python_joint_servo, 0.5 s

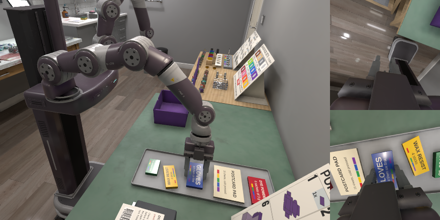R joints 6 73 -11 71 -17 46 94, 591 -291 20, 1 -21 -98, -100 -3 -1, 53. L joints 46 11 13 137 1 19 -42, 232 365 125, 0 0 -100, 8 -100 0, 28. Torso joints 684. Base. Camera 563 -820 574, -15 85 -51, 98 20 5
right.servo_j([0.105, 1.272, -0.185, 1.233, -0.290, 0.806, 1.642])
right.gripper.move(0.053)
left.servo_j([0.802, 0.190, 0.232, 2.396, 0.010, 0.326, -0.731])
left.gripper.move(0.028)
torso.move(0.684)
base.move(0.000, 0.000, 0.000)

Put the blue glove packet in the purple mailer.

right.servo_j([0.053, 0.953, -0.144, 1.577, -0.310, 0.694, 1.450])
right.gripper.move(0.043)
left.servo_j([0.804, 0.188, 0.232, 2.397, 0.011, 0.326, -0.733])
